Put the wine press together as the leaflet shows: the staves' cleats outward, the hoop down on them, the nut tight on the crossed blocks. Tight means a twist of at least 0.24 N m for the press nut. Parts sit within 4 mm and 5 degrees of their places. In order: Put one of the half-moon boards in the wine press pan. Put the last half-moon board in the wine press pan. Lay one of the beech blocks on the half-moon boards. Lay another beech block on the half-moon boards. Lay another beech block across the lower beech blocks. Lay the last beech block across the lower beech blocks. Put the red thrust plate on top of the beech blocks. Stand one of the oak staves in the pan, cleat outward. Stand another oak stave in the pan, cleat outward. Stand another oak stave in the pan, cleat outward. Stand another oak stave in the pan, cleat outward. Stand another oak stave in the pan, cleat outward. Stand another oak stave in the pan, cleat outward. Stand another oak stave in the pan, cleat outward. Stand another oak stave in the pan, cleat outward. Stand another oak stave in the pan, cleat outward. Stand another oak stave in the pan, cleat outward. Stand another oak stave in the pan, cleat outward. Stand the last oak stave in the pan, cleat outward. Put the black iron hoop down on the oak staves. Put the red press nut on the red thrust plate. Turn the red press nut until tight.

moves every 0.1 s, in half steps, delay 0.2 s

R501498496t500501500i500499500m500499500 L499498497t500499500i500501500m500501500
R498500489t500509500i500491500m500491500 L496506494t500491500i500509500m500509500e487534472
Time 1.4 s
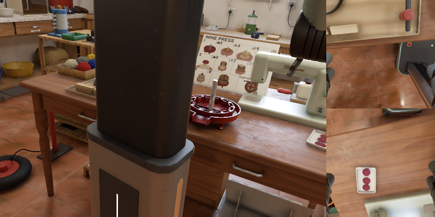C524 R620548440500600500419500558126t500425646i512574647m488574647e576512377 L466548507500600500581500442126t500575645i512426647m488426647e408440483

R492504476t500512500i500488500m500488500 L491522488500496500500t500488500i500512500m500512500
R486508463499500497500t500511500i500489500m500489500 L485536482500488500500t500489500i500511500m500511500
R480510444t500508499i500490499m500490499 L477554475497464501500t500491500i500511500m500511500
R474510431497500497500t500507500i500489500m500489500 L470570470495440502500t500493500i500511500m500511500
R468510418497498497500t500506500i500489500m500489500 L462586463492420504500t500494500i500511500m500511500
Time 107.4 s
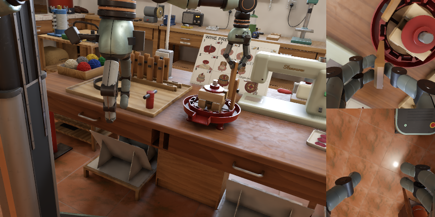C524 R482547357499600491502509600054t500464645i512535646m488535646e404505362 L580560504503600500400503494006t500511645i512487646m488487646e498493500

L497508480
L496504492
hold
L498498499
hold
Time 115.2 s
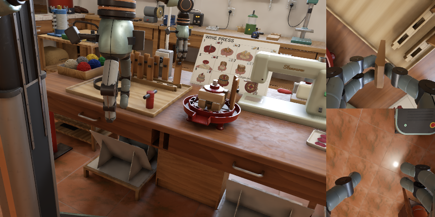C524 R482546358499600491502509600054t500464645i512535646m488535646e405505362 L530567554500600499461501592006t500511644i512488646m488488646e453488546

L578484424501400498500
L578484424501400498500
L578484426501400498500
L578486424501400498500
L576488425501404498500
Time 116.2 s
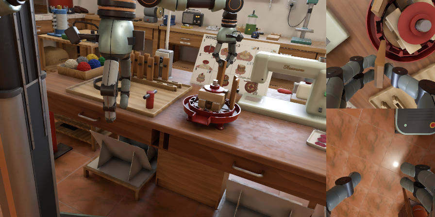C524 R482547358499600491502509600054t500464645i512535646m488535646e405505362 L571562515502600501413503451006t500511644i512488646m488488646e490497507

L517504476
L506502489
hold
hold
hold
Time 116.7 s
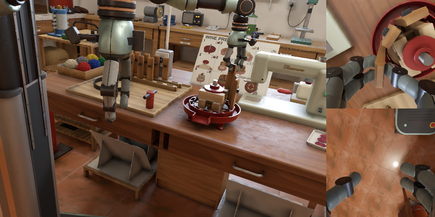C524 R482546358499600491502509600054t500464645i512535646m488535646e404505362 L576563509503600502416503446006t500511644i512488646m488488646e496495502

L494500498501498496500
L491504497502498494500
L491502497502498494500
L494498500
hold
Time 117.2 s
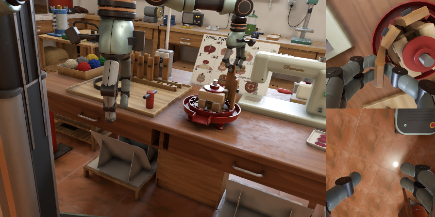C524 R482547358499600491502509600054t500464645i512535646m488535646e404505362 L576564508506600503416506446006t500511644i512488646m488488646e493497502

hold
L500500500501500503500
L500502500
L498504499
L496506499
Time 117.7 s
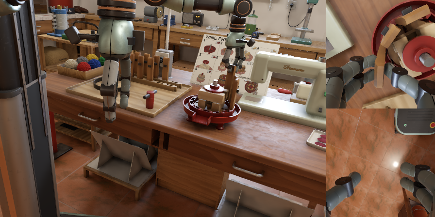C524 R482547358499600491502509600054t500464645i512535646m488535646e404505362 L576564509505600503416506445006t500511644i512488646m488488646e493497502

L496508499
L498512499
L498520499
L498524499
L498524499
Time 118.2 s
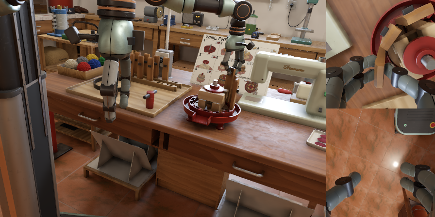C524 R482546358499600491502509600054t500464645i512535646m488535646e404505362 L575568509505600503416506445006t500511644i512488646m488488646e494496501

L497520501
L496512501
hold
hold
L498500499
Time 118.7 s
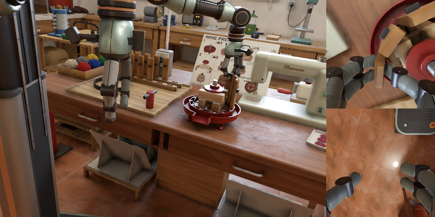C524 R482546358499600491502509600054t500464645i512535646m488535646e404505362 L575572509505600503416506445006t500511644i512488646m488488646e495496501

hold
Lt500487494i500512495m500513495
Lt500495498i500504498m500504498
L497494501t500501500i500499500m500499500
L497478501t500502500i500498500m500498500
L497460501t500503500i500497500m500497500
L494450506t500504500i500496500m500496500
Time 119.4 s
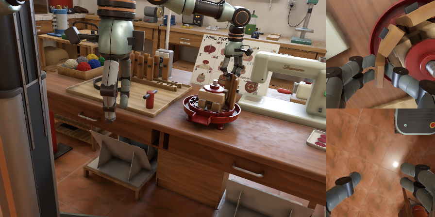C524 R482547358499600491502509600054t500464645i512535646m488535646e405505362 L575571509505600503416506445010t500513645i512486646m488486646e494496501

L483452517t500511500i500490500m500490500
L463466544499496502500
L445480571499492502500
L431490592499486502500t500503500
L424498600497482501500t500501501
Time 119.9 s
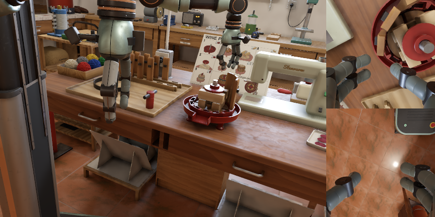C524 R482547357499600491502509600054t500464645i512535646m488535646e404505362 L568561518505600504418506443030t500524645i512477646m488477646e486499510

L420500603497480501500t500501501
L420502603499480502500
L421504601499480504500
L422506599497480503500
L421506601497478501500
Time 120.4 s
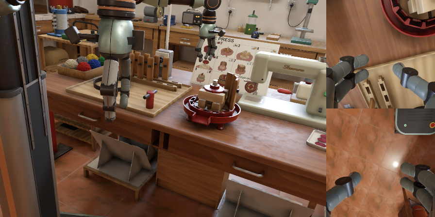C524 R482546358499600491502509600054t500464645i512535646m488535646e405505362 L548562546502600503430504429033t500526646i512476646m488476646e468495534

L418506604497478501500
L418508602497480501500
L418510602499480502500
L422512597499480502500
L429512591499482502500
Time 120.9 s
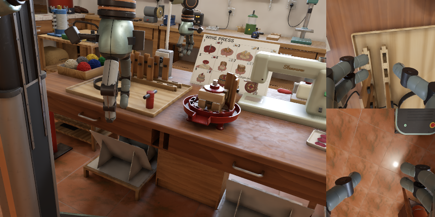C524 R482546358499600491502509600054t500464645i512535646m488535646e405505362 L527565574500600501445501417033t500526646i512476646m488476646e455480552

L437514579500488500500
L453516560500494500500
L467518539500496500500
L482516521
L491510507
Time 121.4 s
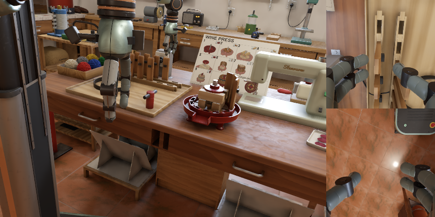C524 R482546358499600491502509600054t500464645i512535646m488535646e405505362 L513569593500600500454500411033t500526646i512476646m488476646e453476555

L496502501
hold
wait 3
L499498496
hold
hold
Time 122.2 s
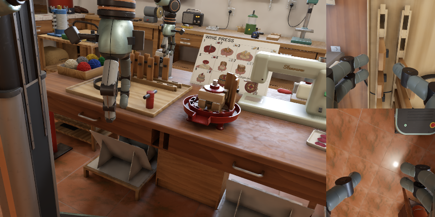C524 R482546358499600491502509600054t500464645i512535646m488535646e405505362 L512571594500600500454500411033t500526646i512476646m488476646e453476555

L499496497
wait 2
L496508499t500495500i500504500m500505500
L496518499500498500500
L499522497t500495500i500504500
L499524497t500495500i500504500m500505500
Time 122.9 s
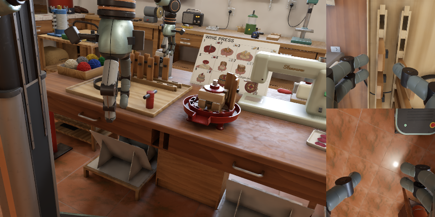C524 R482546358499600491502509600054t500464645i512535646m488535646e405505362 L512572594500600500454500411029t500524646i512477646m488477646e454478553

L499524497t500495500i500504500m500505500
L497522497t500495500i500504500
L497516497t500495500i500504500m500505500
L499514497t500495500i500504500m500505500
L498508499t500495500i500504500m500505500
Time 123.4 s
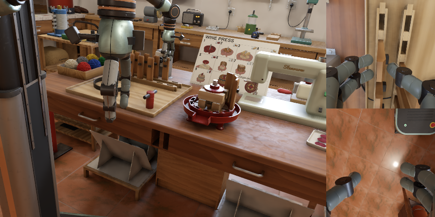C524 R482546358499600491502509600054t500464645i512535646m488535646e405505362 L512579594500600500454500411015t500516646i512483646m488484646e458482550

Lt500499500i500504500m500501500
Li500504500
L499496497t500495498i500502499m500504499
L498478499t500486494i500507497m500510496
L499458497t500480490i500512495m500515494
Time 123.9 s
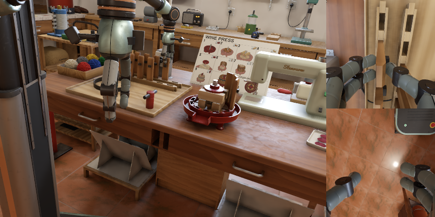C524 R482546358499600491502509600054t500464645i512535646m488535646e405505362 L512581594500600500454500411010t500514646i512487647m488487647e459483549

L502446494t500481490i500513494
L508444484500504500500t500482492m500515494
L526448458500524500500t500483492
L545456435498548499500
L555462424498576499500
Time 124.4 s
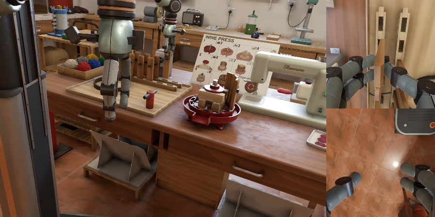C524 R482546358499600491502509600054t500464645i512535646m488535646e405505362 L515569590500600501448500414006t500511645i512487646m488488647e452475555

L557470423500596500500
L558476421501604498500
L556480422498604499500
L554482422498606499500t500484492i500512495
L557484418499606497500
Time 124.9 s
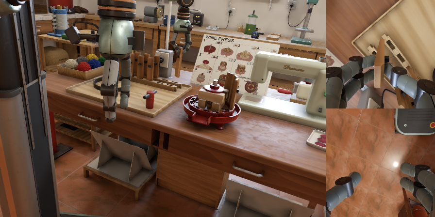C524 R482546358499600491502509600054t500464645i512535646m488535646e405505362 L530561570500600500402500482006t500511645i512487646m488488647e455480552

L557486418501606498500
L557488418500606500500
L557490418498608499500
L554494420498606499500
L555496418499608497500
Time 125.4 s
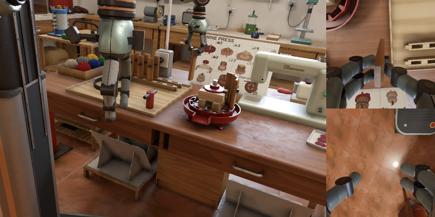C524 R482546358499600491502509600054t500464645i512535646m488535646e405505362 L545559548501600498430502572006t500511645i512487646m488488647e466492538

L553498419501606498500
L553500417500606500500
L553504419500598500500
L552508421498580499500
L543510435500552500500
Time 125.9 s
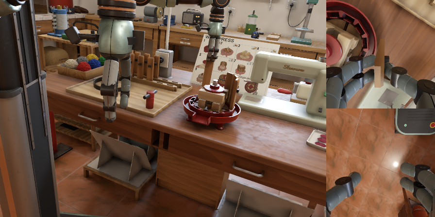C524 R482546358499600491502509600054t500464645i512535646m488535646e405505362 L560559526499600497520503598006t500511645i512487646m488488647e482498519

L530512453500528500500
L516512474
L506506489501502498500
hold
L498498499
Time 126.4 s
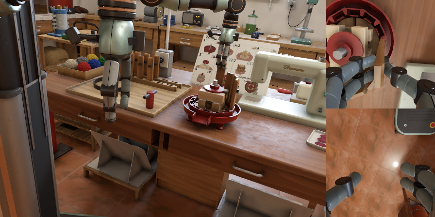C524 R482547358499600491502509600054t500464645i512535646m488535646e404505362 L568562515498600498544503590006t500511645i512487646m488488647e490497509

hold
L498498499
L499498502498502499500
L499500504496504499500
L499502504496506499500
L497502501498506499500
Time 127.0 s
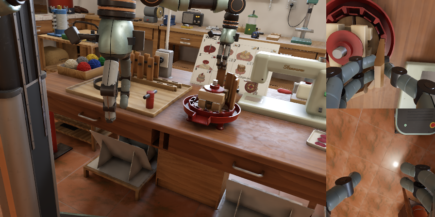C524 R482547358499600491502509600054t500464645i512535646m488535646e405505362 L568563516499600497545503589006t500511645i512487646m488488647e490497510

L497502501
L498504499
L498506499t500485493i500513495
L498506499
L498508499
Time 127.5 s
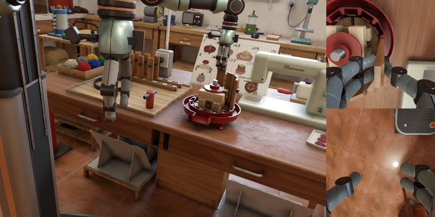C524 R482546358499600491502509600054t500464645i512535646m488535646e404505362 L568564516499600496548504588006t500511645i512487646m488488647e490497510

L498512499
L496520499
L496526499
L499526497
L498520499
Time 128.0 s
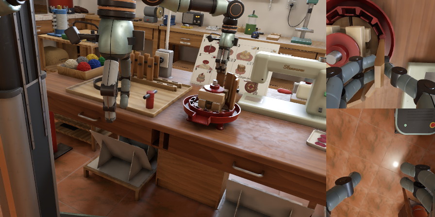C524 R482546358499600491502509600054t500464645i512535646m488535646e404505362 L568569516499600496548505588006t500511645i512487646m488488647e491497509

L498510499
hold
hold
hold
Lt500489495i500510496m500511495
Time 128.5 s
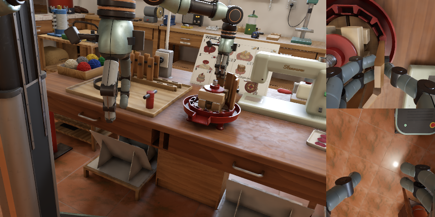C524 R482546358499600491502509600054t500464645i512535646m488535646e404505362 L568572516499600496548504588006t500511645i512487646m488488647e492496508

L498496499t500496499i500503499m500504499
L498478499t500501500i500499500m500499500
L495458502t500502500i500498500m500498500
L488448509498498499500t500503500i500497500m500497500
L477454517498492499500t500504500i500496500m500496500
L454466539500472500500t500512500i500489500m500490500
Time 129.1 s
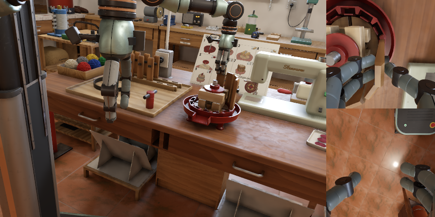C524 R482547358499600491502509600054t500464645i512535646m488535646e405505362 L567566517499600495547505588012t500514646i512485646m488485647e489497510

L432482560502446501500i500492500
L419492573502420501500
L417498572500402500500
L422500570500396500500
L419502571501392503500
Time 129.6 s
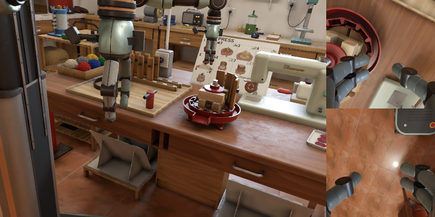C524 R482546358499600491502509600054t500464645i512535646m488535646e404505362 L551561532502600497494503600032t500525646i512476646m488476647e470498528

L420502569501392503500
L420504569499392502500
L422504570499394502500
L419506571499392502500
L422506568499394502500
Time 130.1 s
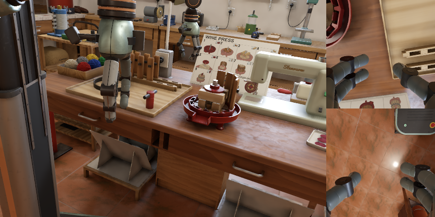C524 R482546358499600491502509600054t500464645i512535646m488535646e405505362 L530562552502600499413502549033t500526646i512476646m488476647e451485548

L421506567499394502500
L420508569499392502500
L420508569499392502500
L422510570499394502500
L424512568499402502500
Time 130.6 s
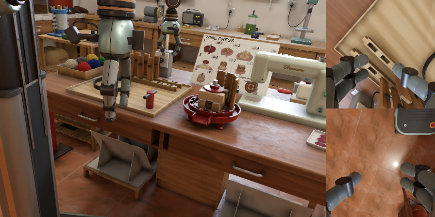C524 R482546358499600491502509600054t500464645i512535646m488535646e405505362 L509565571500600500411500454033t500526646i512476646m488476647e443462562

L432514560500424500500
L439516552500448500500
L457518536500474500500
L475516516500492500500
L488510504
